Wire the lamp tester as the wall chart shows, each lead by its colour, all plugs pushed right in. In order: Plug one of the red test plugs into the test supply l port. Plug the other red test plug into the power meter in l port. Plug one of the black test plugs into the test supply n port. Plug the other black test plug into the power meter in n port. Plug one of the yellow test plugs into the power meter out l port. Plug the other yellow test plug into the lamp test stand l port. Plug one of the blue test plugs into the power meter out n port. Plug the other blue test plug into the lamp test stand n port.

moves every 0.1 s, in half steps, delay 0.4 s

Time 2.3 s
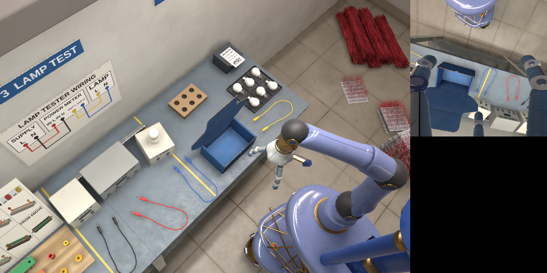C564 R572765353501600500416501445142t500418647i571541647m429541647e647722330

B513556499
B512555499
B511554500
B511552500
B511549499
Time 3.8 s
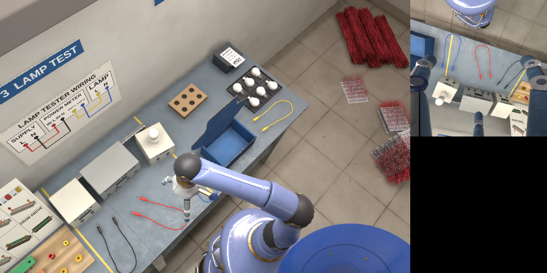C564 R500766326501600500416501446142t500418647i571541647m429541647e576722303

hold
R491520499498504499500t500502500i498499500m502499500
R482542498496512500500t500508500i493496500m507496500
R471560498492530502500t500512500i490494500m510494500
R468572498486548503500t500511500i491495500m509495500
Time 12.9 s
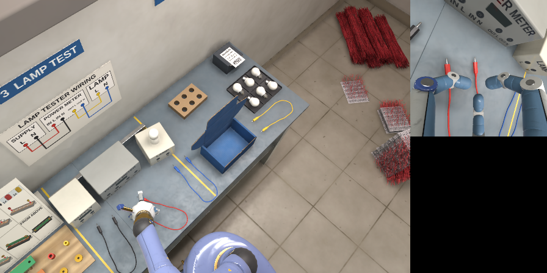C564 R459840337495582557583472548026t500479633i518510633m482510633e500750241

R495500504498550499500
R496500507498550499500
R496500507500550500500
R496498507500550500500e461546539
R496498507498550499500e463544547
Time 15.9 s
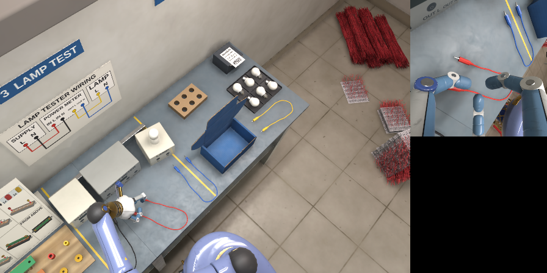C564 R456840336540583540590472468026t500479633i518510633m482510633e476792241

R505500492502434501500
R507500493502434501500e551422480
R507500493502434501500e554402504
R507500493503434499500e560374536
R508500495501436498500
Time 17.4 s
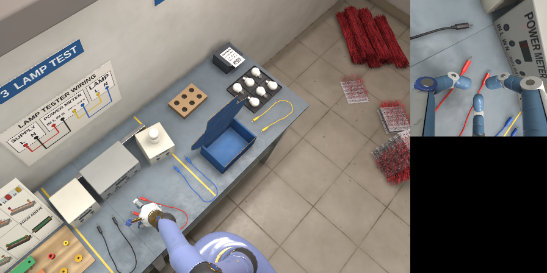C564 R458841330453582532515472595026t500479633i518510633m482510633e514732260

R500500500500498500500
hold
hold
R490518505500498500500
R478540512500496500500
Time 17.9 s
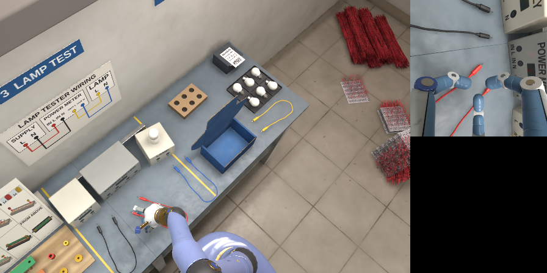C564 R459842326446582521493471595026t500479633i518510633m482510633e514732261

R470552517500494500500
R470552517500494500500
R477550514500494500500
R482544510
R488532507500498500500
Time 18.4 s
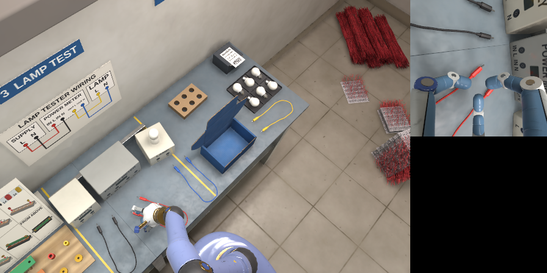C564 R456848327446582519490471595026t500479633i518510633m482510633e502739261

R493522503
R497514501
Rm499500500
Rm499499500
Rt500498502
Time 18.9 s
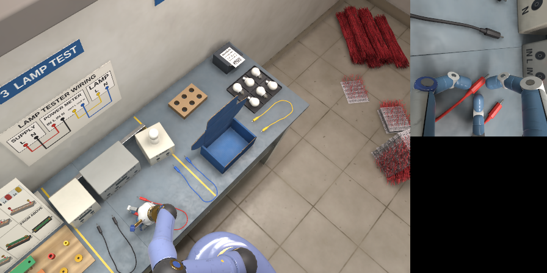C564 R451859330445582517487472595025t500480632i518510633m482511633e491749264

Rt500501502i497499500m501498501
Rt500507502i492496500m506495501
Rt500501500i498499499m500498500
Rt500504498i496498497m503496497
Rt500506497i494496495m506495495
Rt500507498i493496496m507495496
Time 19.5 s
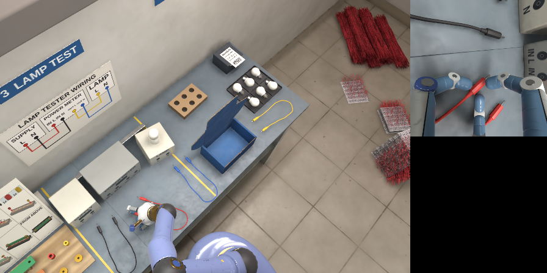C564 R451859330446582516487473595023t500481632i517510633m483512633e491748264

R497510505m505496498
hold
Rt500505498
Ri498499500m504495497
R497508505
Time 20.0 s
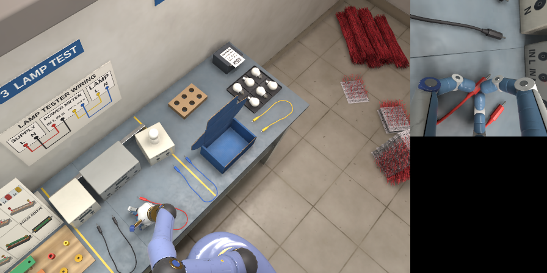C564 R451859329446582516487473595009t500485631i508505629m490509630e491749264

R497500505
R497492505
R498478503e511490490
R501468498t500503498i501501501m501496498
R504462498
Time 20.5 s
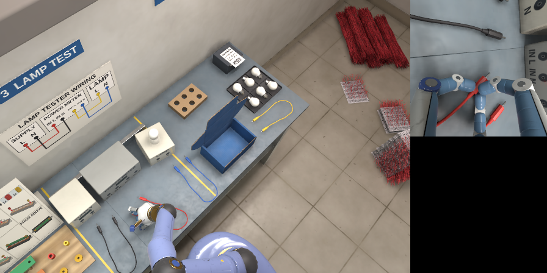C564 R451859330446582516487473595008t500485631i507504628m490509630e491749264

R504462498
R503474499t500505498i500500501m503496498
Rt500503499i501500501m501497499
Ri501500501
Rt500503498m502496498
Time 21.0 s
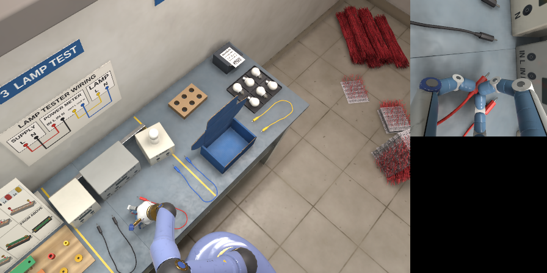C564 R451852330445582517487471595008t500486632i507504629m490509631e498742263

R498498499m501496499
R485490490500502500500
R468482480499506502500
R448484467499516502500
R434492458501526503500
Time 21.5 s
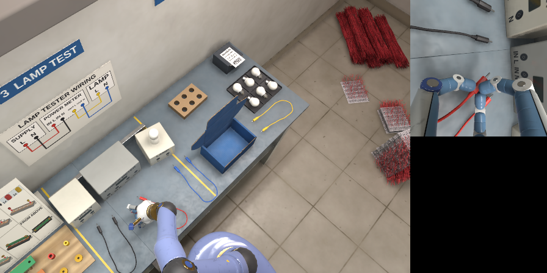C564 R451850330445582517487471595008t500486632i508504630m490509631e499741263

R423496450502534501500e503512454
R417500447502540501500m503497497e500512467
R424500451502536504500t500504498i499500500m504496496e488526459
R433500460501530506500i498499499m505496496e472560421
R436502463502528504500
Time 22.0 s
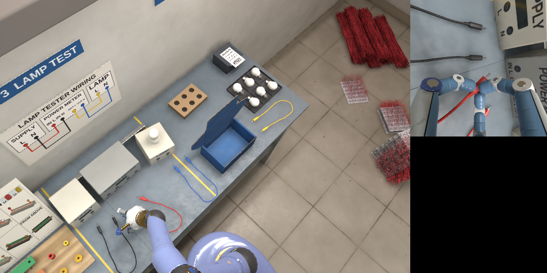C564 R438847322448581525502471596009t500486632i508504630m489509632e502741254

R438504467502526504500t500504497
R442508472501522503500t500505497m505495496
R454512483t500506496i498499499m506494495
R468514494502504501500t500505497i498500500m505494496
R486508500i499500500
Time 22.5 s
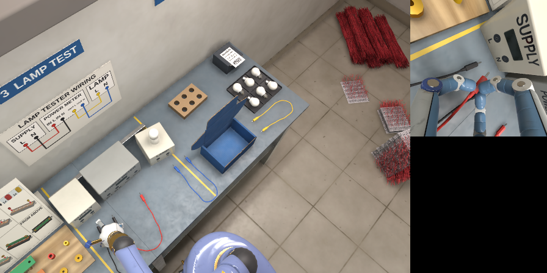C564 R419847311457580542531470590008t500487632i507504629m490509631e495760233

Rt500504497i500501501m503495496
hold
hold
R487500513502508504500
R472500525506516506500
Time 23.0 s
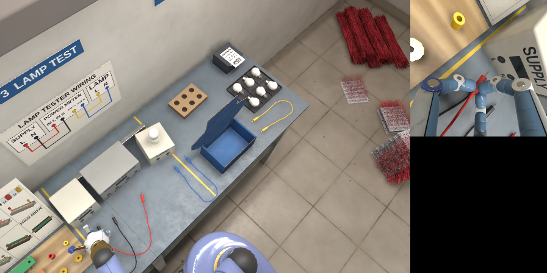C564 R410850308460579546539469587007t500487632i507504629m491509632e491771229

R473500523505514503500
R483498515505510503500
R492498509502506504500
R496500502
Ri501500502m503494497
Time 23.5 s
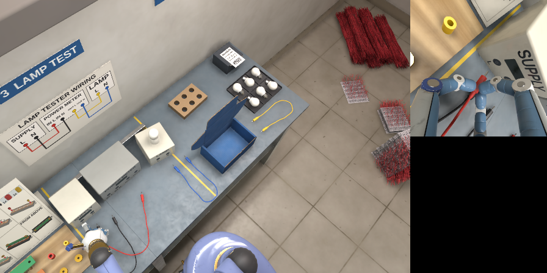C564 R406850312461577551546468583008t500487632i507505630m491509631e488778229

hold
hold
hold
R498498503
R494498506i499500500
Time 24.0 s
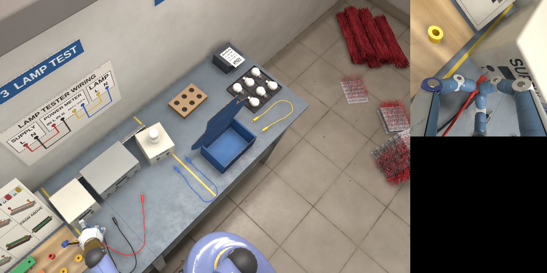C564 R404849313462576553549468581008t500487632i508505630m491509631e487780229

R496500507
R498502506
R498504506
R498506506
R500504504
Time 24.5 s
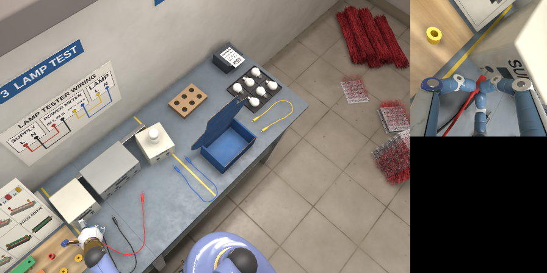C564 R403849314462576553549468581008t500487632i508505631m490509631e486780230

R500502504
R498500506
R496498507
Rt500505496i499500499m504494496
Rt500506496i498500499m505494495
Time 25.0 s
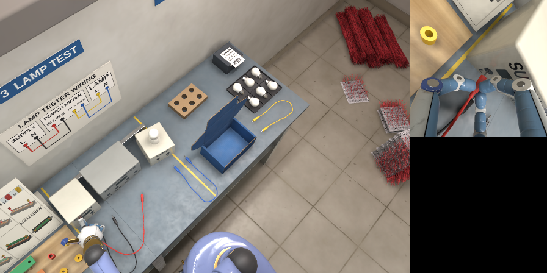C564 R403851315462576553549468581008t500486632i508505631m490509632e485781231

Ri498499499
hold
R500500500t500506496
R509496489502502501500
R522492476503504499500t500505497i501500501m503495497e522508466
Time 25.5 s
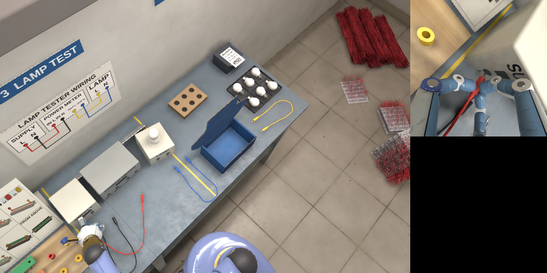C564 R402850316462576553549468581008t500486632i507505630m490509631e485781231

R529490469504506500500e527512458
R527490472503506502500t500505496i500499500m504494496e529510459
R516492482503504502500t500506496i499499499m504494495e519506474
R506496494t500505496i500500501m503495496e506506490
Rt500505497
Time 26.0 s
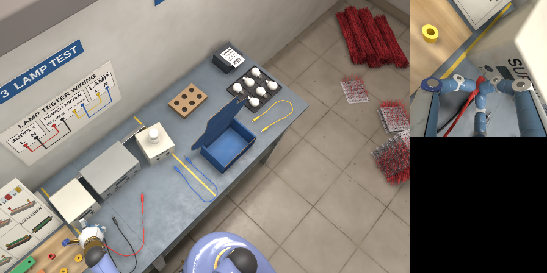C564 R406849313463575555551467580008t500486632i507505631m490509631e489782225

hold
R499500502i500500499m503494497
R489504510505500503500
R478506519510496506500
R478506519512496508500
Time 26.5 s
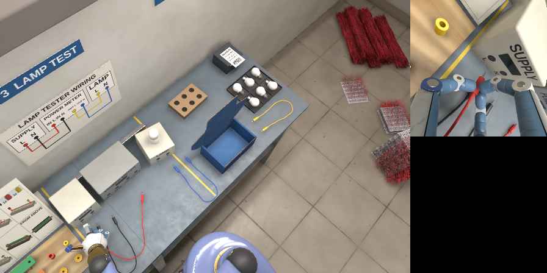C564 R409848310463573557553466578008t500487632i508505631m490509631e491783222

R484504514510496506500i499499499
R490502508t500503498i501500501m501496498
Rm501495498
R502500501502500501500
Rm501496498
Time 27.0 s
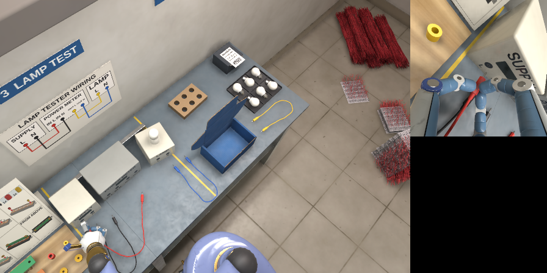C564 R405849313459568561553463576008t500487632i508505630m490509631e489787223

hold
Rt500502499m501496499
hold
R496498502497496501500
R492498505494490498500
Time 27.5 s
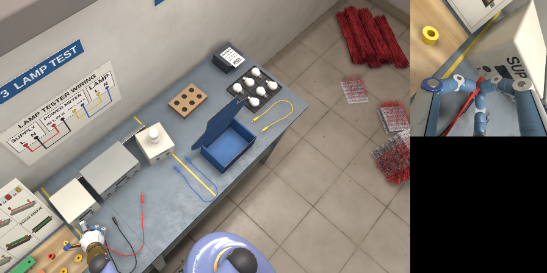C564 R404849314458566562553462576009t500487632i509505631m490509631e489787223

R496500507495490497500
R498500506
R500502504
R500504504
R498504506
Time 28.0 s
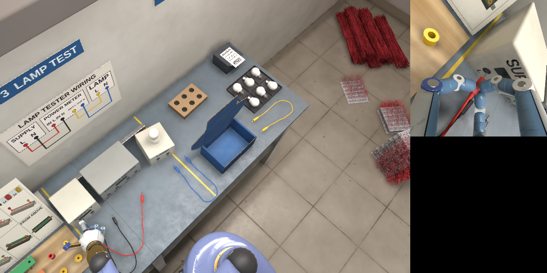C564 R403849315455568559549464579009t500487632i509505631m489508632e488782227

R498502506
hold
R497498505
hold
Ri500500499m502498498
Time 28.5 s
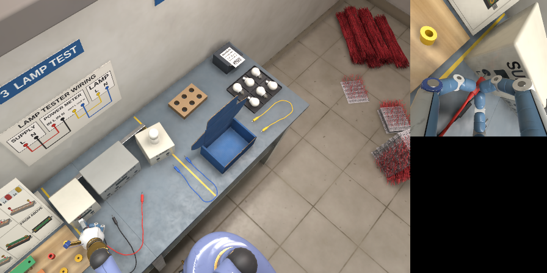C564 R402850316455568558548464580009t500486632i509505631m489508632e487781228

hold
hold
hold
R496500502
R492500505t500504497i497498499m505496496
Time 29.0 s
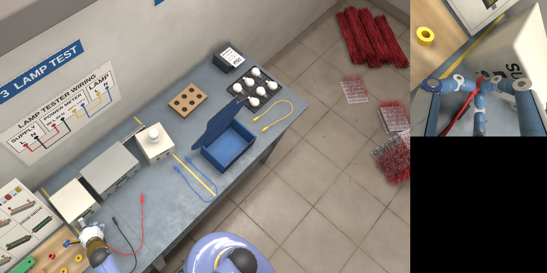C564 R402850317455568558548464580009t500486632i509505630m489509632e487781229

R493498507t500508495i494496496m509494493
R494498506t500511492i490494492m514491488
Rt500513490i489494490m515489486
Rt500515489i488494491m516487484
Rt500514491i488494491m512487488
